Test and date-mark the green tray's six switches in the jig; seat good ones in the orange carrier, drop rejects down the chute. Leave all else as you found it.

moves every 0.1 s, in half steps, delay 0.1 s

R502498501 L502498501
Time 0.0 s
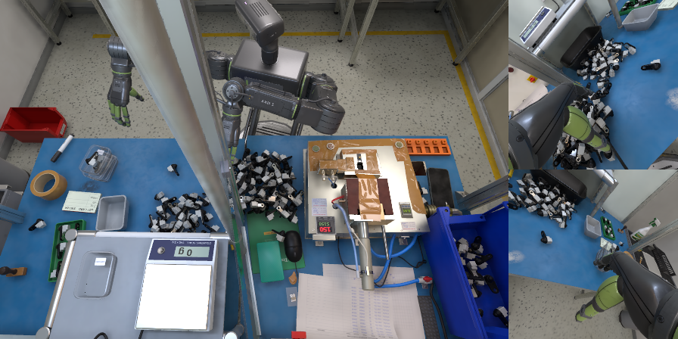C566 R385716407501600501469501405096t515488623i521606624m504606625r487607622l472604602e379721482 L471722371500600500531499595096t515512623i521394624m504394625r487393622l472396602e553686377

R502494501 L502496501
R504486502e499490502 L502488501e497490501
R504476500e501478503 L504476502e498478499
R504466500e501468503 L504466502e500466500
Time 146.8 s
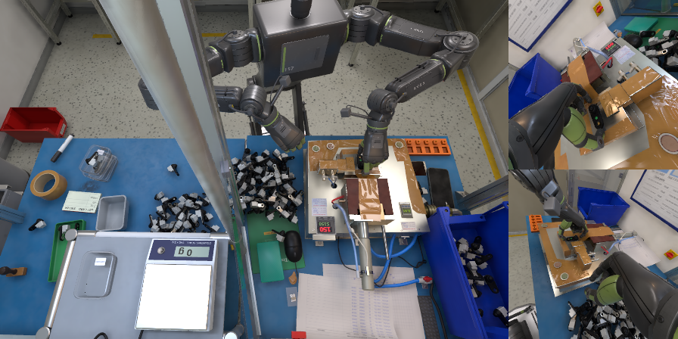C566 R527702365521595523573500432005t515532624i515561625m506544574r490540566l478539560e425667391 L586722355501600502501498600039t515491616i515417617m506457575r490460566l479461559e651666421

R459492480482470505500
R460492481482468505500 Lt499500501
R460492481481468506500 Li500496502
R461492479479470506500
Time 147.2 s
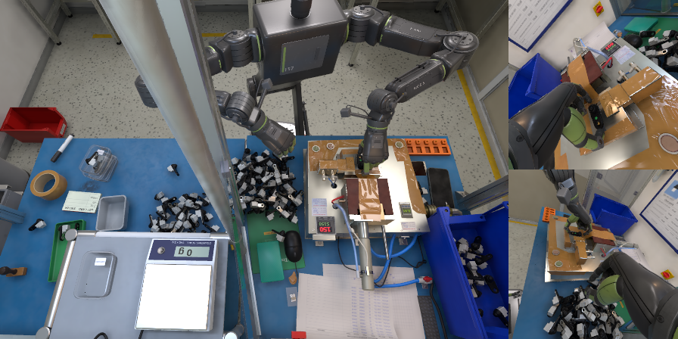C566 R519701360514598516586496448005t515532624i515561625m506544574r490540566l478539560e422669393 L586722355501600502501498600039t515491616i515417617m506457575r490460566l479461559e651666421

R460492481479470506500
R459492480481468506500 Li501495501
R459492480481468506500
R460492481482470505500 Lt500501500i501494501
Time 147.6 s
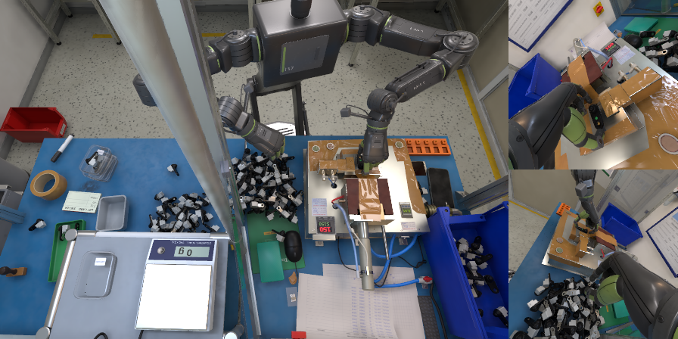C566 R510699355508600504595493471005t515532624i515561625m506544574r490540566l478539560e419671396 L586722355501600502501498600039t515491617i515417618m506457575r490460566l479461559e651666421

R460492481482470505500
R459492480481470506500
R460492481481470506500 Li500493501
R464494483484472506500e498496504 Lt500500499
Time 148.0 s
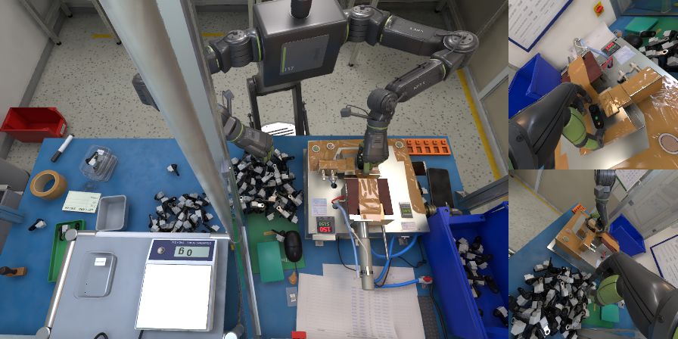C566 R500698350505600492600495494005t515532624i515561625m506544574r490540566l478539560e418672398 L586722355501600502501498600040t515491617i515417618m506457575r490460566l479461559e651666421

R468494484487476505500e498494504
R475494488488480505500 Li501492500
R482496491491486505500
R489498495495490502500
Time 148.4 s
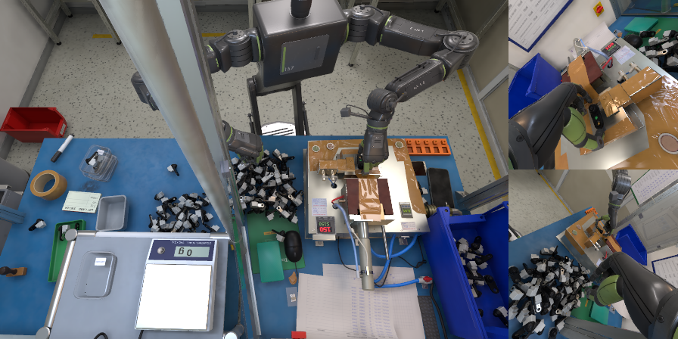C566 R493697346504598482599499513005t515532624i515561625m506544574r490540566l478539560e417671399 L586722355501600501501499600040t515491616i515416617m506457575r490460566l479461559e651666421

R494498499
R497498501 Li500492501
hold
hold
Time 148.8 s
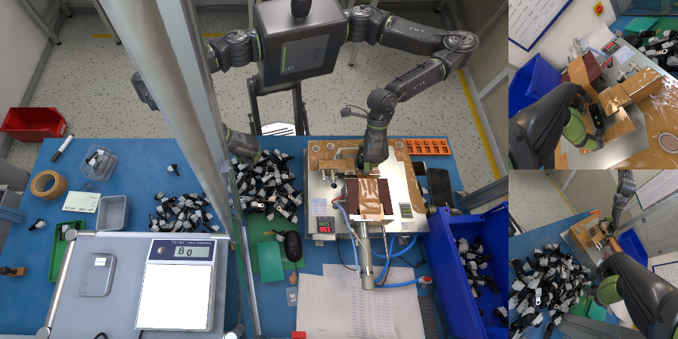C566 R491696346504598480598500517005t515532624i515561625m506544574r490540566l478539560e417672399 L586722355501600501501499600040t515491616i515415617m506457575r490460566l479461559e651666421

Lt500495493i500503493
L500508500i500504493
L500508500t501495493i501505493
Lt500501501i501505496
Li501505498
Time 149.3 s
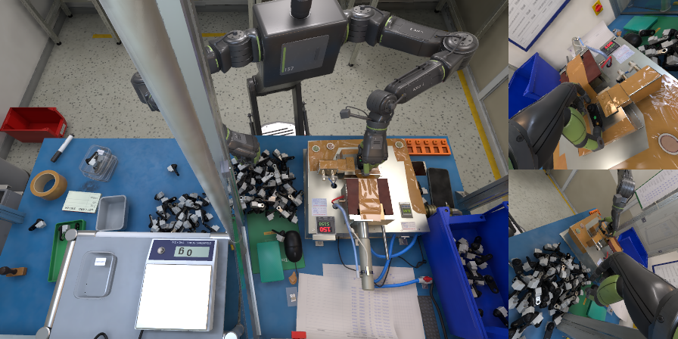C566 R491697345504598480598500517005t515532624i515561625m506544574r490540566l478539560e417672399 L586723355501600502502498600033t515487609i516420609m506457575r490460566l479461559e651666421

Li501505499
Li500505500
Lt501497499i500501499
Lt501493499i500503499m500500498r500499499l500500499
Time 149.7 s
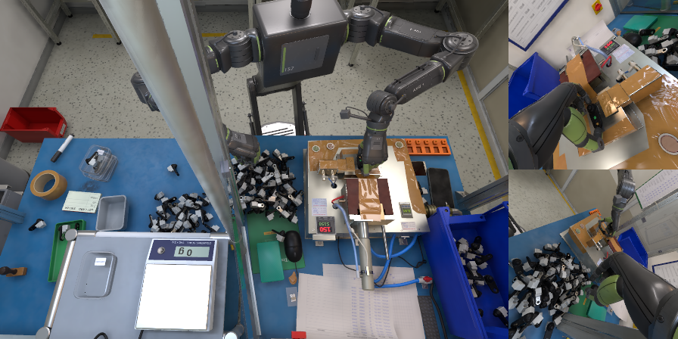C566 R491697345504598480598500517005t515532624i515561625m506544574r490540566l478539560e417672399 L586723354501600503502497600033t515489612i516425608m506457575r490460566l479461559e651666421

L502500505m500500497r500500497l500500498
Lt501494499i501505499m500500497
L501502503t500495499m500500497r500500497l501500497
Lm500500497
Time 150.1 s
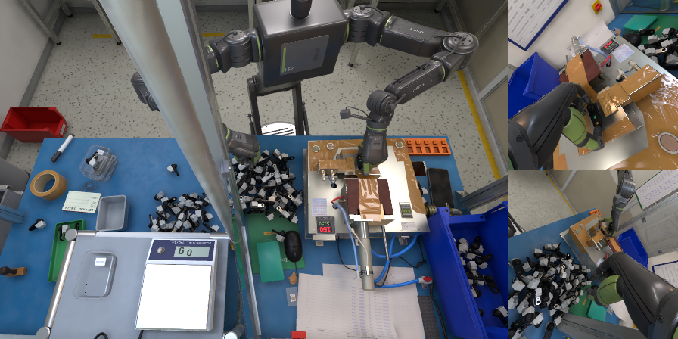C566 R491696346504598480598500517005t515532624i515561625m506544574r490540566l478539560e417672399 L586723355501600503502497600032t515487610i516424608m506457571r490460563l479461557e651666421

L501504503m500500497r500499498l500499498
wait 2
L501502503
L500494504
L500488504e499488502
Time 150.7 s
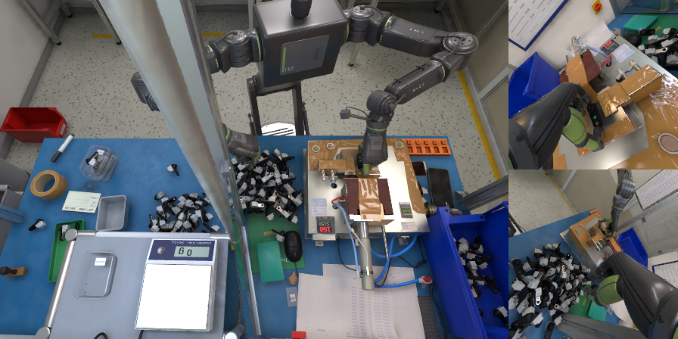C566 R491697346504598480598500517005t515532624i515561625m506544574r490540566l478539560e417672399 L586723355501600503502497600032t515487610i516424608m506457568r491459561l478460555e651666421

L501482503
L501478503
L501476503t501493498i501505498m500499498r499499498l500499499
L503474504
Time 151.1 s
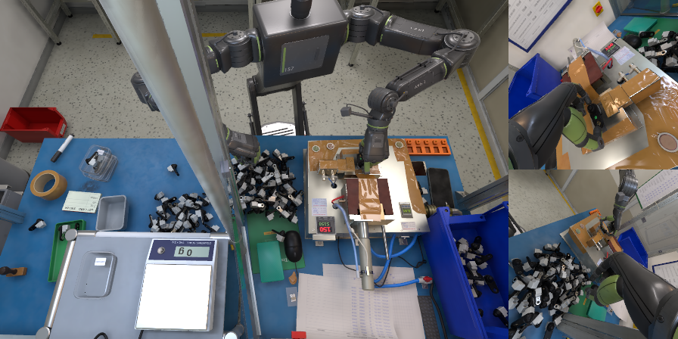C566 R491697345504598480598500517005t515532624i515561625m506544574r490540566l478539560e417672399 L586720355501600503502497600031t515487610i517425608m506457568r491459561l478460555e650664421

L502470501t501492498i501507498m500500497r500499498l500499498
L502472501t500491499i501508498m500500497r500499498l500499498
L501484503
L501492503
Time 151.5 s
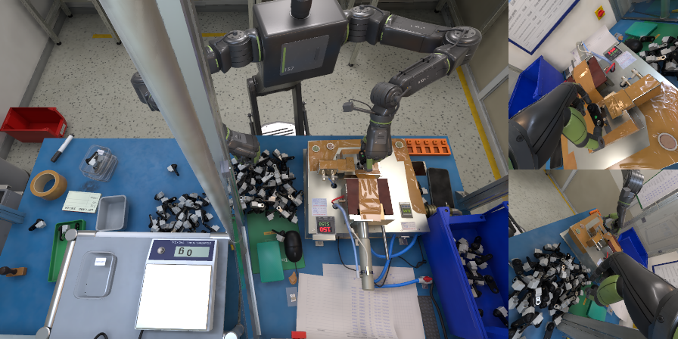C566 R491697346504598480598500517005t515532624i515561625m506544574r490540566l478539560e417672399 L586714355501600503502497600031t516487610i517425608m506456565r490458558l478458553e650662422

L501496503t500491498m500499499r500499498l501500498
hold
hold
hold
hold
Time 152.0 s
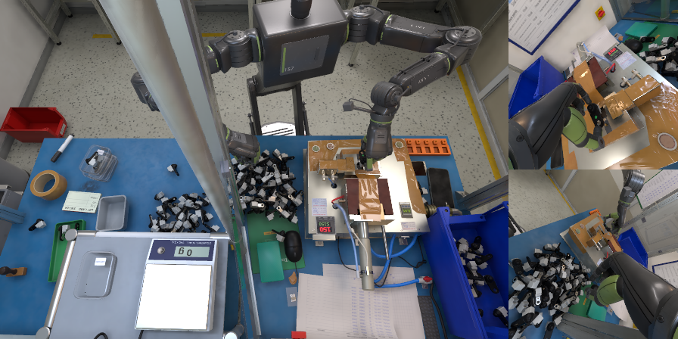C566 R491697345504598480598500517005t515532624i515561625m506544574r490540566l478539560e417672399 L586714355501600503502497600032t516487610i517425608m506455563r490457556l479458551e650661422

L521500512
L542500523
L564502533502502501500
L578502540e545512573
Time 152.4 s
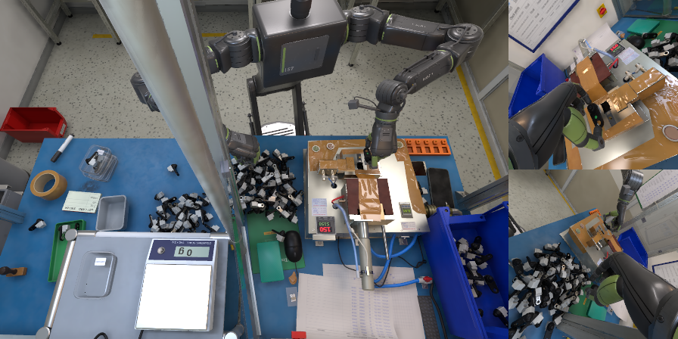C566 R491697345504598480598500517005t515532624i515561625m506544574r490540566l478539560e417672399 L592714358501600503502497600032t516487610i517425608m506455563r490457556l479458551e653662426

L585502544502502501500e544512584
L587502545
L589504546500502500500
L589504546502504501500
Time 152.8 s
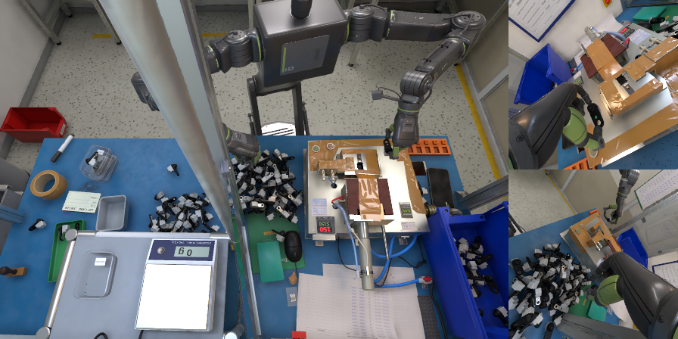C566 R491696346504598480598500517005t515532624i515561625m506544574r490540566l478539560e417672399 L611715367500600504503496600032t516487610i517425608m506455563r490457556l479458551e663666443

L589504546503504499500
L587502545
L585504544503502499500
L584510543
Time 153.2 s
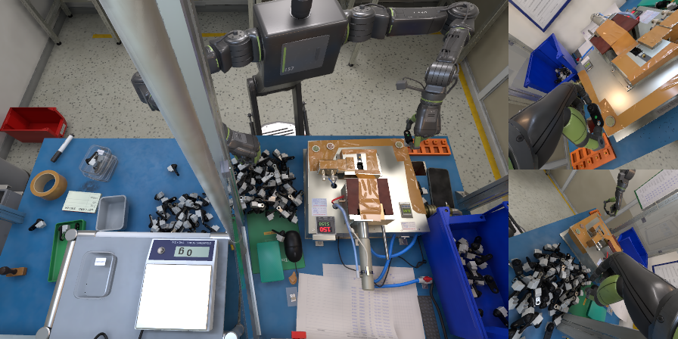C566 R491696346504598480598500517005t515532624i515561625m506544574r490540566l478539560e417672399 L632717377500600506506494600032t516487610i517425608m506455563r490457556l479458551e668674467

L575524539500502500500
L562538532500502500500
L540546522503502499500
L523548513
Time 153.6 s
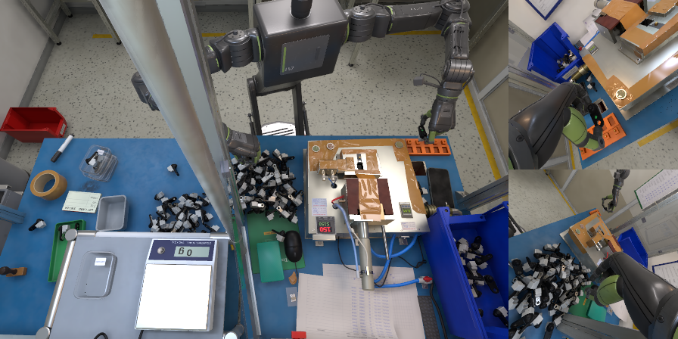C566 R491696346504598480598500517005t515532624i515561625m506544574r490540566l478539560e417672399 L645723383500600506507494600032t516487610i517425608m506455563r490457556l479458551e668677477

L510538507
L503526504
L499512502498500499500
Lt499492499i501508497m500500499
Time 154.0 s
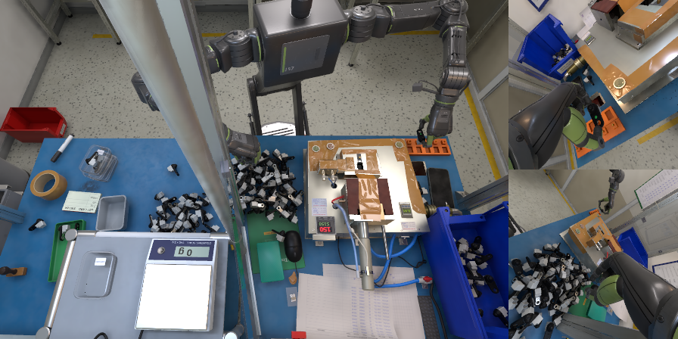C566 R491697345504598480598500517005t515532624i515561625m506544574r490540566l478539560e417672399 L647731384500600507508493599032t516487610i517425608m506455563r490457556l479458551e668679479

hold
R499498502 L499498502
hold
hold
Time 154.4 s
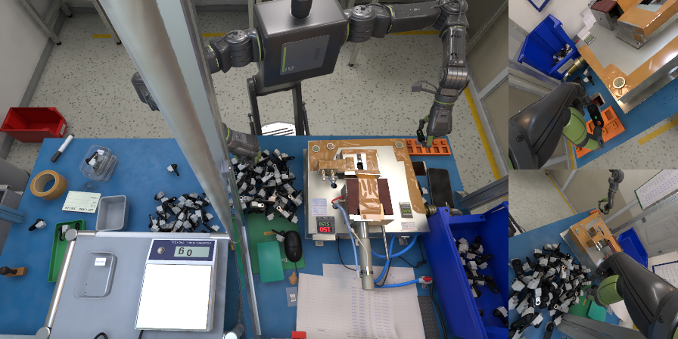C566 R491696345504598480598500517005t515532624i515561625m506544574r490540566l478539560e417672399 L647731384501600506507494600032t515487611i516425607m506455563r490457556l479458551e668679479

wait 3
L497516501
L497536501
L498546504
L498544504
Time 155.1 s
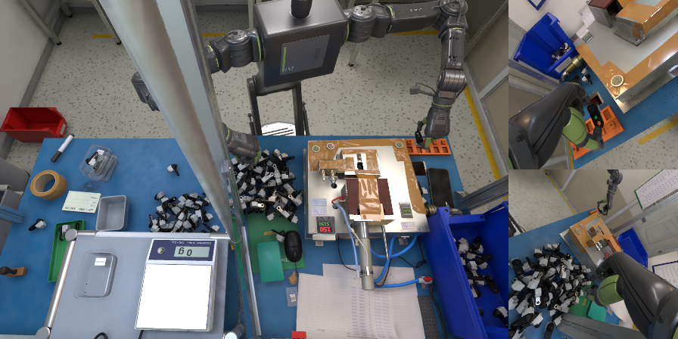C566 R491696346504598480598500517005t515532624i515561625m506544574r490540566l478539560e417672399 L647735384500600506507494600032t515487611i516425607m506455562r490457556l479458551e668679479

L498538504
L499528502
L499512502
hold
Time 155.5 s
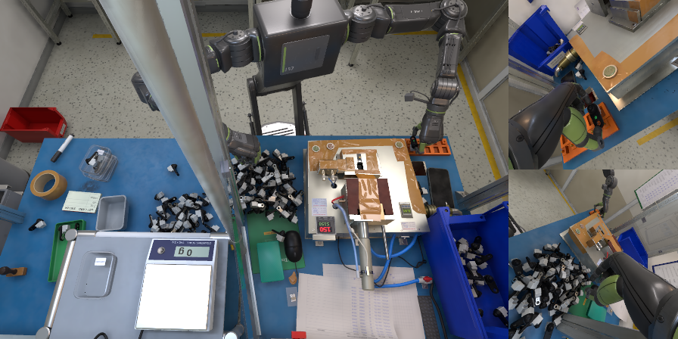C566 R491696346504598480598500517005t515532624i515561625m506544574r490540566l478539560e417672399 L647744384501600506507494600032t515487611i516425607m506455562r490457556l479458551e668680478

hold
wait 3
L498496499
hold
hold
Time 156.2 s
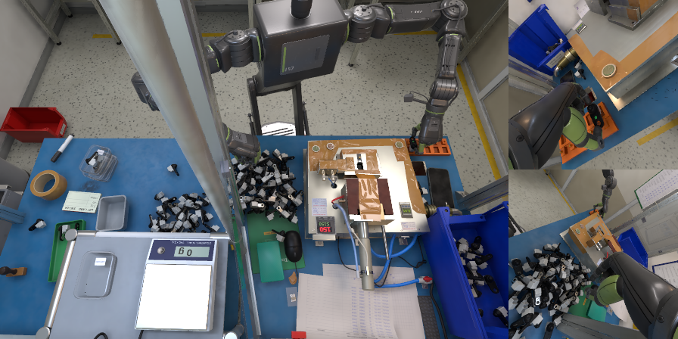C566 R491696346504598480598500517005t515532624i515561625m506544574r490540566l478539560e417672399 L647744384501600506507494600032t515487611i516425607m506455562r490457556l479458551e668680478

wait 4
L498500504502498501500
L500504504504498502500
L501506503
L499506502
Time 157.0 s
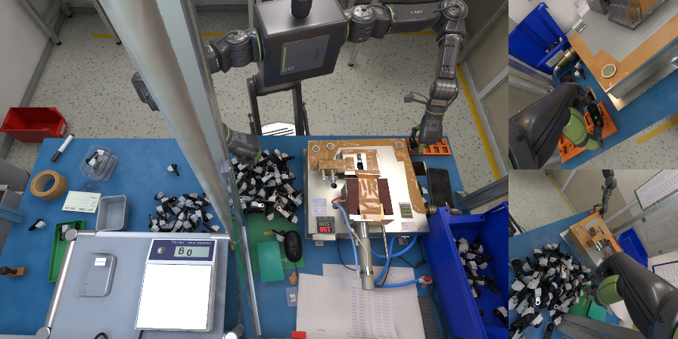C566 R491696346504598480598500517005t515532624i515561625m506544574r490540566l478539560e417672399 L647745385500600508507492599032t515487611i516425607m506455562r490457556l479458551e668680477

L499506502
L499508502
L500510500
L500510500
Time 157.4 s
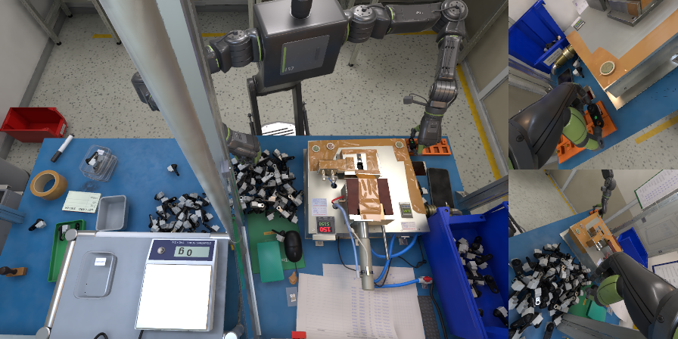C566 R491696346504598480598500517005t515532624i515561625m506544574r490540566l478539560e417672399 L647747385500600508507492599032t515487611i516425607m506455562r490457556l479458551e668680476

L499508502
L499504502
hold
L499500502
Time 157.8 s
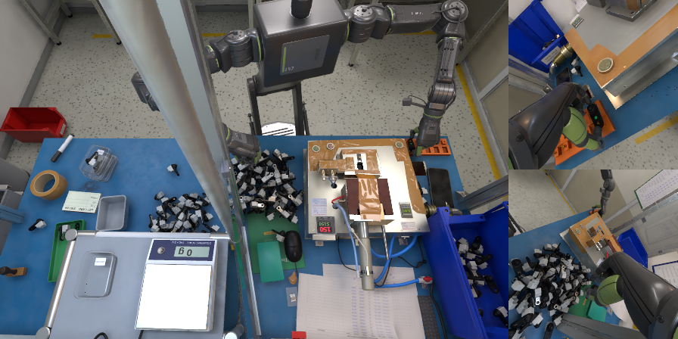C566 R491696346504598480598500517005t515532624i515561625m506544574r490540566l478539560e417672399 L647749384500600508507492599032t515487611i516425607m506455562r490457556l479458551e668680476

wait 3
Lt500495499i501504499
Lt500499500i500501500
Lt500502503i500498500
Lt500504507i499495503
Lt499506510i499492509m500501503r500501502l500501501
Lt500505508i499494509m500501507r500500504l500502505
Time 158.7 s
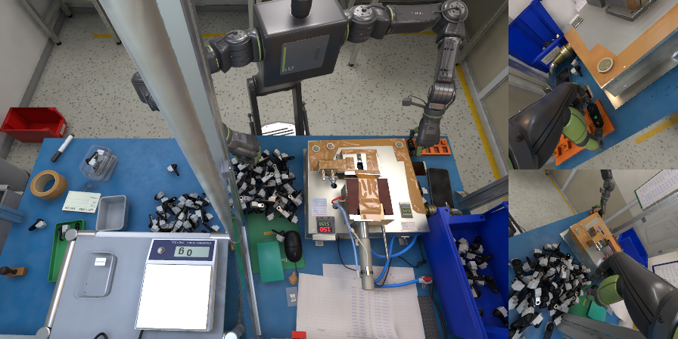C566 R491697345504598480598500517005t515532624i515561625m506544574r490540566l478539560e417672399 L647749384500600508507492599037t515490615i516422609m506455563r490457556l479458551e668680476

Lt500501502i499495507m500501508r500501504l500501504
Lt500498497m500501507r500503504l501502504
L499496502m500500505r500503504l501501504
L499492502t500499497r500501505l500501504
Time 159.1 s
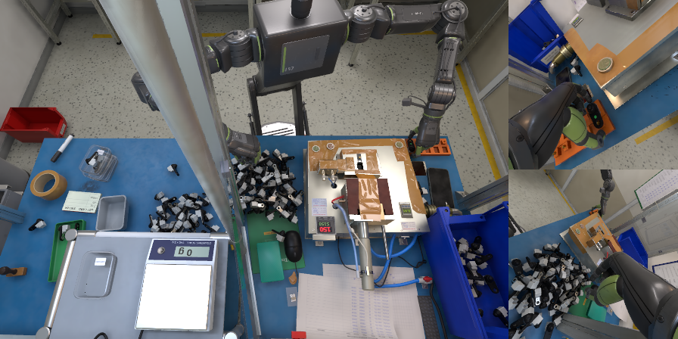C566 R491696346504598480598500517005t515532624i515561625m506544574r490540566l478539560e417672399 L647749384500600508507492599041t515492618i515415618m506457571r490459561l479461555e668680476

L499490502m500500502
L499488502m500500501r500500502
L499478502r500500501
L501462503l501500501
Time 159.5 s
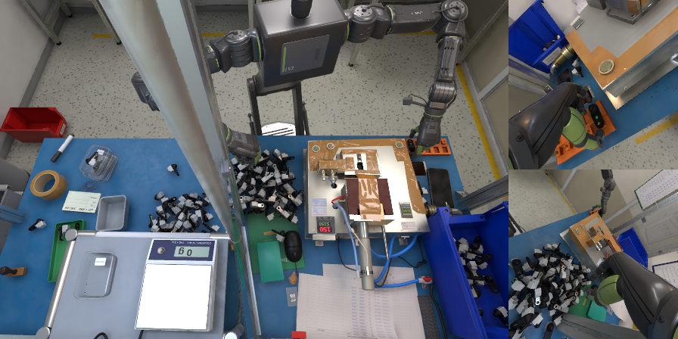C566 R491696346504598480598500517005t515532624i515561625m506544574r490540566l478539560e417672399 L647746384500600508507492599040t515491616i515415618m506457574r490460565l478461559e668680477

L498444504
L498424504
L499410502
L497400501
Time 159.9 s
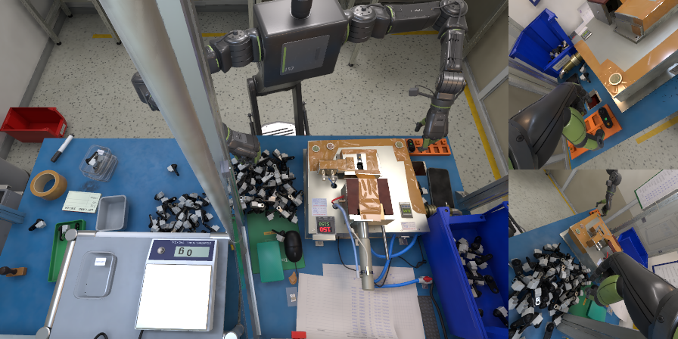C566 R491696346504598480598500517005t515532624i515561625m506544574r490540566l478539560e417672399 L647733385500600508507492599040t515491616i515415618m506457574r490460566l479461560e668679478

L492400498501498503500
L486404497500496504500e501480485
L480414495497496505500e499478484
L478432494497496505500
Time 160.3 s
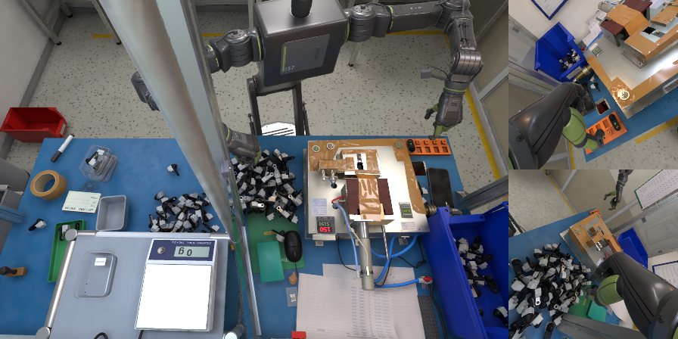C566 R491696345504598480598500517005t515532624i515561625m506544574r490540566l478539560e417671399 L645712384498600507505493600040t515491616i515415618m506457574r490460566l479461560e668676477

L480452495497496505500
L482464496497496505500
L487478498
L494490499499498502500
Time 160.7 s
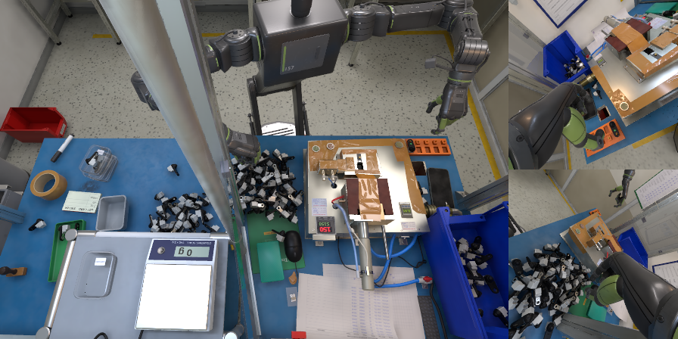C566 R491697346504598480598500517005t515532624i515561625m506544574r490540566l478539560e417671399 L641703382494600505502495600040t515491616i515415618m506457574r490460566l479461560e668674474

hold
hold
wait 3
L500498504
hold
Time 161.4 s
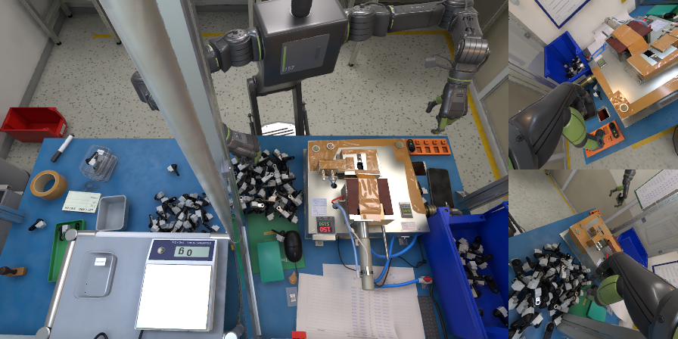C566 R491696346504598480598500517005t515532624i515561625m506544574r490540566l478539560e417671399 L640702382493600505501495600040t515491616i515415618m506457574r490460566l479461560e668673473

L499498502
hold
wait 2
B499495500
B497487500
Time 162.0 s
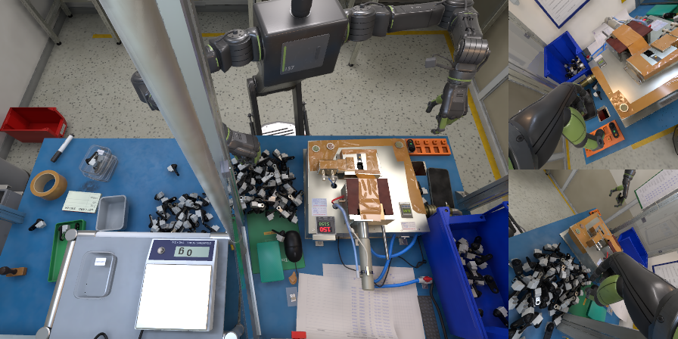C566 R491697346504598480598500517005t515532624i515561625m506544574r490540566l478539560e417671399 L640702382493600505501495600040t515491616i515415618m506457574r490460566l479461560e668673473

B495478500
B494469500
B492461500
B490454500
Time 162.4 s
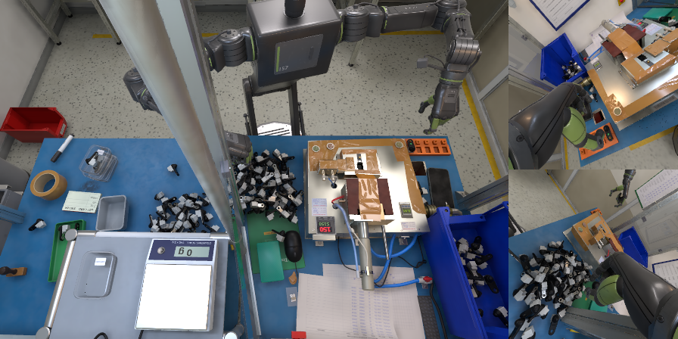C566 R483696345503598480598500517005t515532624i515561625m506544574r490540566l478539560e408671399 L632703382493600505501495600040t515491616i515415618m506457574r490460566l479461560e659673473

B489449499
B488444499
B487441500
B487438500
